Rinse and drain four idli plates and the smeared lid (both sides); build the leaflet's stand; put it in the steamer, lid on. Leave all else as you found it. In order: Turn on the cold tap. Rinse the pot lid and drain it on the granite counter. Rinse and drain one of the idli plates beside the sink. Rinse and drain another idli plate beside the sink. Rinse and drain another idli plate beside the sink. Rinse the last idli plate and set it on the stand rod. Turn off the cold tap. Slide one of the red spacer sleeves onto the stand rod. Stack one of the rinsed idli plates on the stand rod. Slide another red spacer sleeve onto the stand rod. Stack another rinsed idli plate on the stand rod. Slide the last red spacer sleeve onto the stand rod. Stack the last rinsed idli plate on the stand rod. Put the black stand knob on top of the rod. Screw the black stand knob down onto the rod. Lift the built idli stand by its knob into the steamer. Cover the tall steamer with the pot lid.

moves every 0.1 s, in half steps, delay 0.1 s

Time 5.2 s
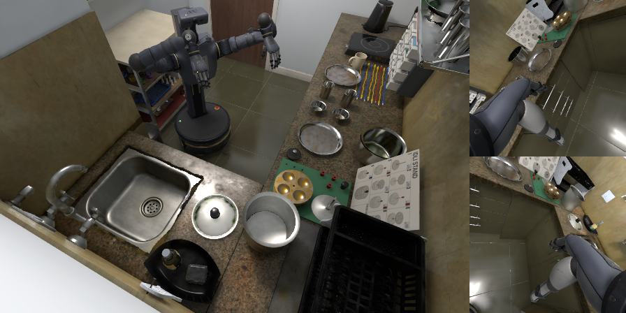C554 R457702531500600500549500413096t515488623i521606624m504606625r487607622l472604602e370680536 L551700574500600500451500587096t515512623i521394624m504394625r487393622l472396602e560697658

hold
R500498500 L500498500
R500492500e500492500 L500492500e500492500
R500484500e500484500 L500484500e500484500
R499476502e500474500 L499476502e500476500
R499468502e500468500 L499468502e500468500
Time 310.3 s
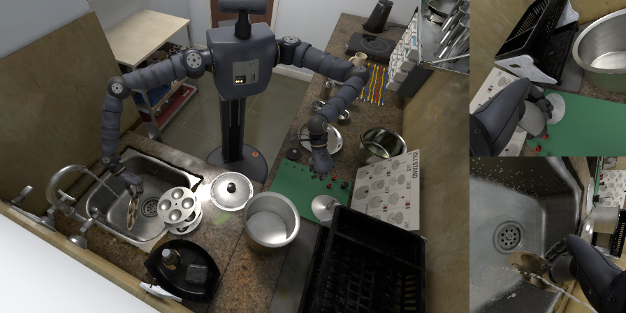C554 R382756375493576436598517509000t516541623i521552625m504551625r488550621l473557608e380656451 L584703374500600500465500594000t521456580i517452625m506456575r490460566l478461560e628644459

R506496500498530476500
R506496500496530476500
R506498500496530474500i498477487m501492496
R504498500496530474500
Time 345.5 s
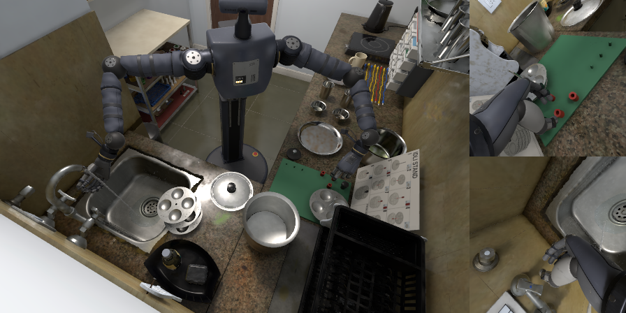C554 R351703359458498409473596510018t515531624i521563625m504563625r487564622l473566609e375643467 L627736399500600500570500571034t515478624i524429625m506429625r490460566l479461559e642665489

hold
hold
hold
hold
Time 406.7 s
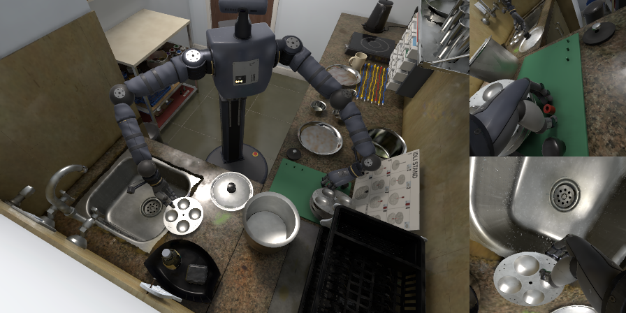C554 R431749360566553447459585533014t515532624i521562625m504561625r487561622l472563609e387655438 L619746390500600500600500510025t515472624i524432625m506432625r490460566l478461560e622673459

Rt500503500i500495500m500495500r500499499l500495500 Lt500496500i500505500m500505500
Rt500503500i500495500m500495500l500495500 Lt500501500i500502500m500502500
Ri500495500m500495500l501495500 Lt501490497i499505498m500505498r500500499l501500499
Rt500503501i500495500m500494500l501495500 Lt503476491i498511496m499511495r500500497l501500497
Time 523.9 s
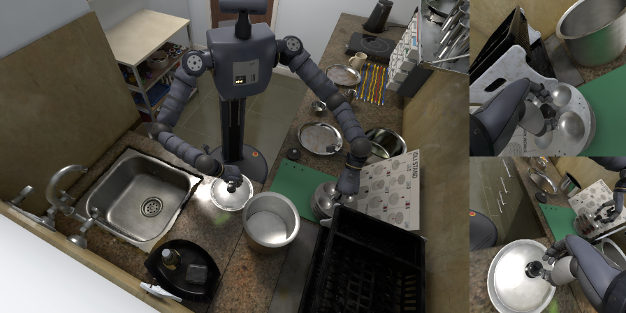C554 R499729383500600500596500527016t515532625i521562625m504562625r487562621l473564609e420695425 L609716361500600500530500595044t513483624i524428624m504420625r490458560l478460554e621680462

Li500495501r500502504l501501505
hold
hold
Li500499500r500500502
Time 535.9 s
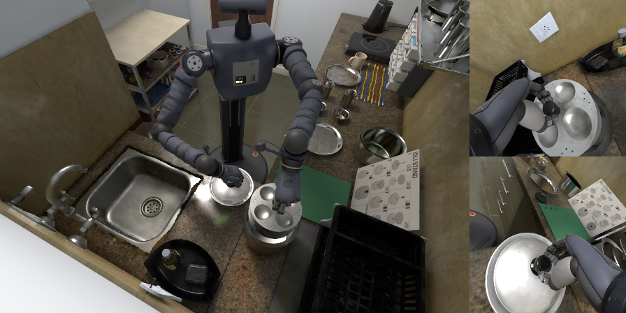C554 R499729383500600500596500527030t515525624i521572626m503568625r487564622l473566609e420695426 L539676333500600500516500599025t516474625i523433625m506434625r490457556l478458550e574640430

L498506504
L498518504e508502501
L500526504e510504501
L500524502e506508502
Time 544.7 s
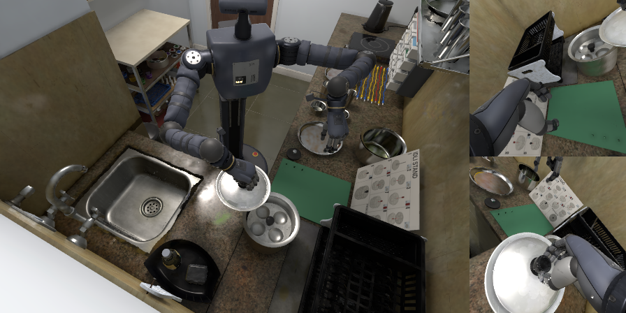C554 R515684355499600501600501493030t516525624i522572626m504568625r487564622l473566609e443672404 L593678398500600500490500600045t515483625i524423625m507423626r490460566l479461560e642643484

R577496426496524500500
R577510428498524500500
R573522433498526498500
R562536445498524498500
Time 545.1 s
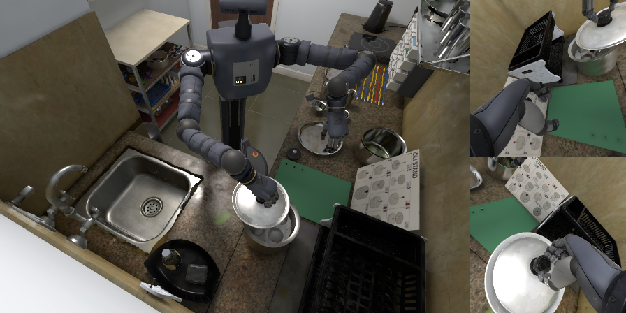C554 R531686340499600501597501475030t516525624i522572626m504568625r487564622l473566609e462664401 L593678398500600500490500600045t515483625i524423625m507423626r490460566l479461560e642643484

R547546461498518496500
R525548480498510498500
R508544493
R500528500t502526492i498479493m501492497
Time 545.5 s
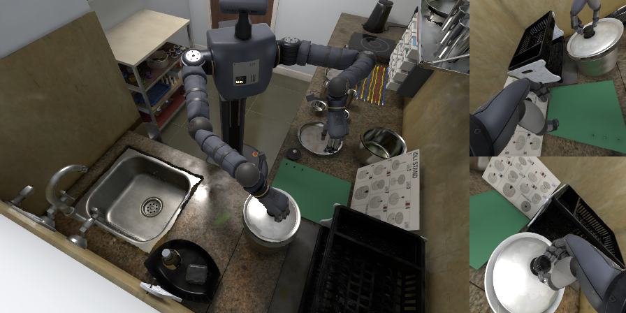C554 R538695334500600500594500467030t516525624i522572626m504568625r487564622l473566609e469664402 L593678398500600500490500600045t515483625i524423625m507423626r490460566l479461560e642643484

hold
hold
hold
hold
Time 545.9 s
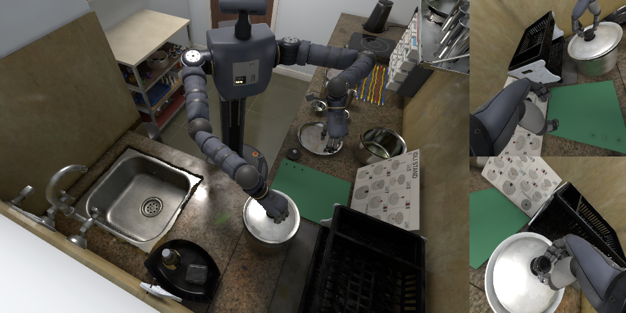C554 R538696334500600500594500467030t515524624i521571625m504567625r487564622l473566609e469665402 L593678398500600500490500600045t515483625i524423625m507423626r490460566l479461560e642643484

hold
R498500498
hold
R498498500
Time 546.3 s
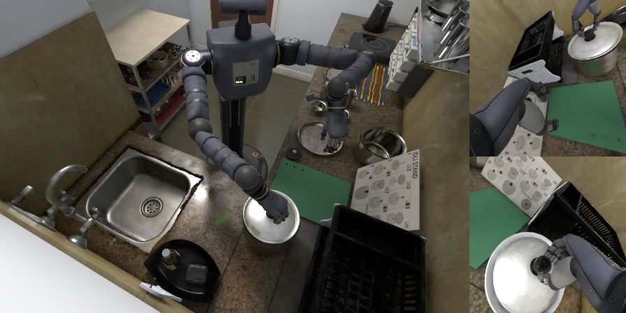C554 R538697334500600500594500467030t515524624i521571625m504567625r487564622l473566609e469665402 L593678398500600500490500600045t515483625i524423625m507423626r490460566l479461560e642643484

hold
hold
R500498500
R500502498
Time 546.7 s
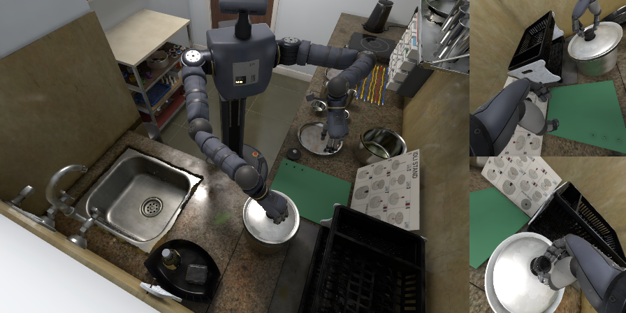C554 R537697334500600500594500467030t515524624i521571625m504567625r487564622l473566609e469665402 L593678398500600500490500600045t515483625i524423625m507423626r490460566l479461560e642643484

R502508494
R503512492
R503512492
R502512494
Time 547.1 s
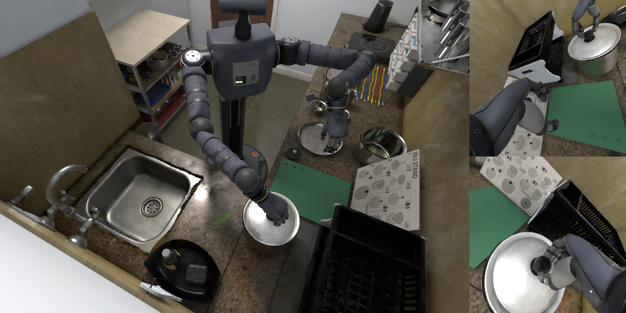C554 R538699332500600500594500467030t515524624i521571625m504567625r487564622l473566609e471665402 L593678398500600500490500600045t515483625i524423625m507423626r490460566l479461560e642643484

R500512496500502498500
R498516498t502528491i499480494m501494498
R498522498
R500524498
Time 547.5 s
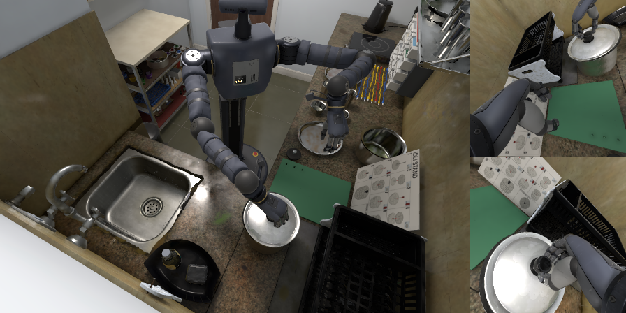C554 R538700332501600499594498466030t515524624i520571625m504567625r487564622l473566609e471665402 L593678398500600499490501600045t515483625i524423625m507423626r490460566l479461560e642642484

R500524498502500502500
hold
hold
Rt502522494i500485496m501496499
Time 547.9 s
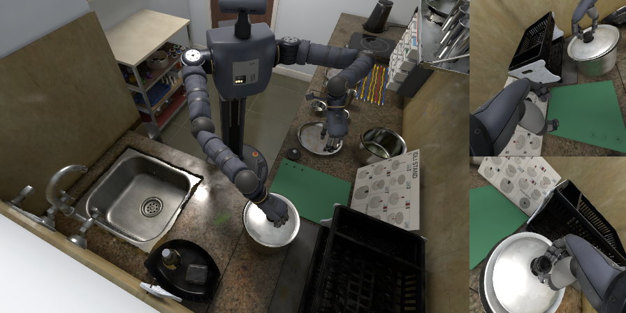C554 R538700332501600499594499466030t515524624i520571625m504567625r487564622l473566609e472665402 L593678398500600499490501600045t515483625i524423625m507423626r490460566l479461560e642643484

Rt500507499i500495499m500499500
Rt500499500i500501500m500501500r500501500l500501500
Rt500498500i499502500m500502500r500503500l500503500
Rt501497500i499503500m500503500r500504500l500504500
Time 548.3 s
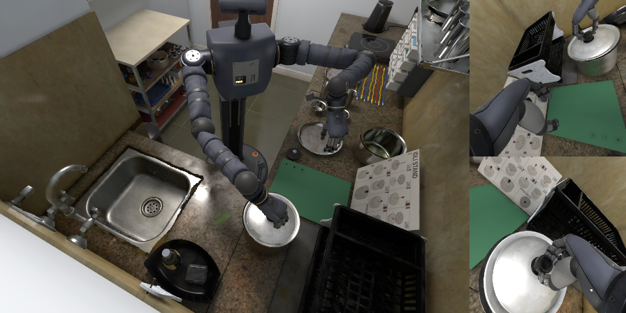C554 R538703332501600500594499466034t514521624i521573625m504568625r487565622l473567609e472666402 L593678398500600500490500600045t515483625i524423625m507423626r490460566l479461560e642643484

Rt501496500i500504500m500505500r500505500l500505500
Rt500488499i500512500m500513500r500516500l500516500
Rt500489500m500513501r500517500l500517500
Ri501506500m500510500
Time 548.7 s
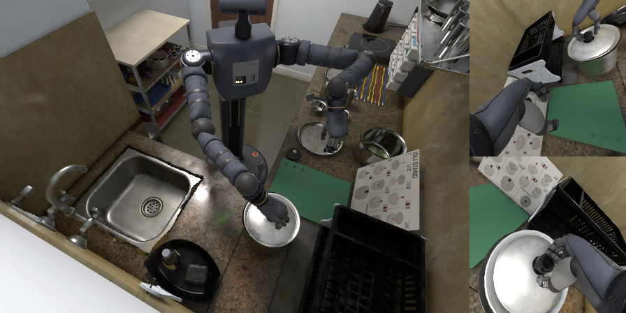C554 R538703332501600500594499466054t515512624i520583625m504580625r487579622l472582610e472666402 L593678398500600500490500600045t515483625i524423625m507423626r490460566l479461560e642643484

Ri501501500
Rm500502500
hold
hold
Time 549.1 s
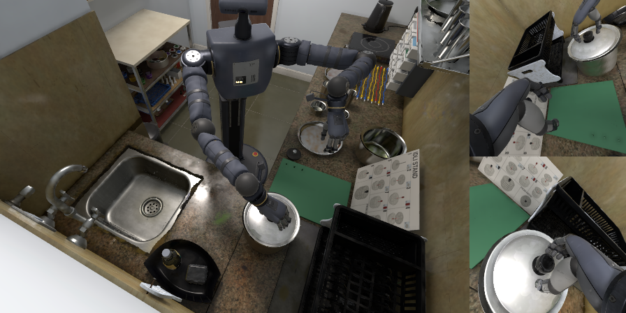C554 R538703332500600500594500466060t515509624i521584625m504584625r487585622l473586609e472666402 L593678398500600500490500600045t515483625i524423625m507423626r490460566l479461560e642643484

hold
hold
hold
hold
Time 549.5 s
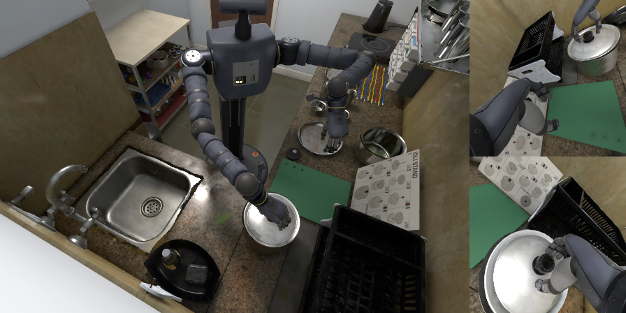C554 R538703332500600500594500466060t515509624i521584625m504584625r487585622l473586609e472666402 L593678398500600500490500600045t515483625i524423625m507423626r490460566l479461560e642643484

hold
R498494500
R500468500
R498438504
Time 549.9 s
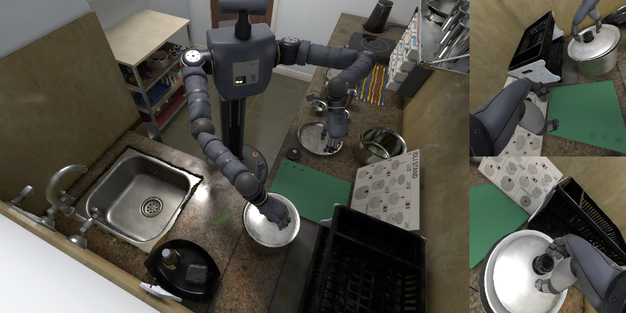C554 R538701332500600500594500466060t515509624i521584625m504584625r487585622l473586609e471665402 L593678398500600500490500600045t515483625i524423625m507423626r490460566l479461560e642643484

R493428519
R483436537e453500493
R472448558
R467456573
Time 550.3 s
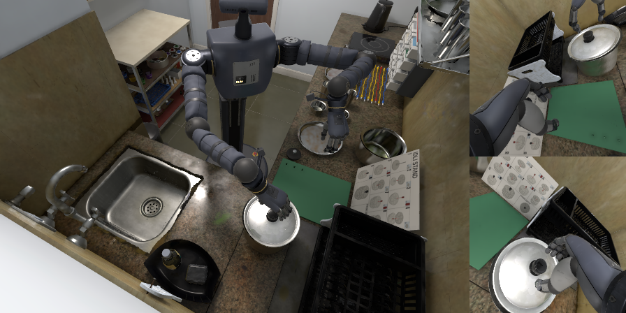C554 R535687339500600499594499466060t515509624i521584625m504584625r487585622l473586609e463665401 L593678398500600500490500600045t515483625i524423625m507423626r490460566l479461560e642642484

R464460581
R464460581
R466460583
R467462577
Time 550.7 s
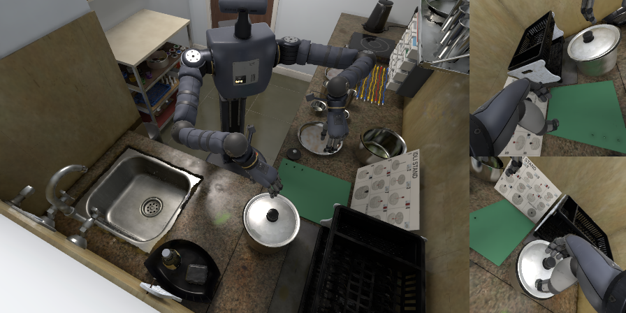C554 R527678356501600499594499466060t515509624i521584625m504584625r487585622l473586609e449670403 L593678398500600500490500600045t515483625i524423625m507423626r490460566l479461560e642642484

R479476548
R491492517
R500500502
hold
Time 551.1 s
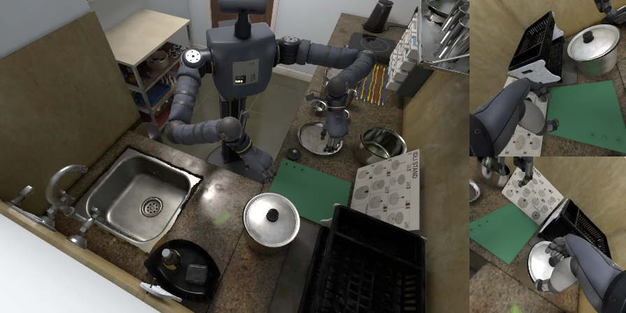C554 R524675362501600500594499466060t515509624i521584625m504584625r487585622l473587609e445671403 L593678398500600500490500600045t515483625i524423625m507423626r490460566l479461560e642642484

hold
hold
hold
hold
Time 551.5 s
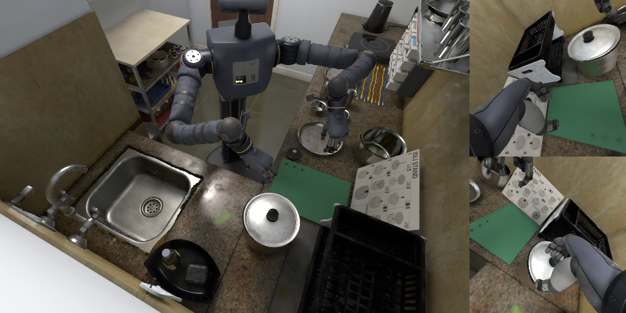C554 R525675363500600500594500466060t515509624i521584625m504584625r487585622l473587609e446671403 L593678398500600500490500600045t515483625i524423625m507423626r490460566l479461560e642642484

hold
hold
R500500500
hold
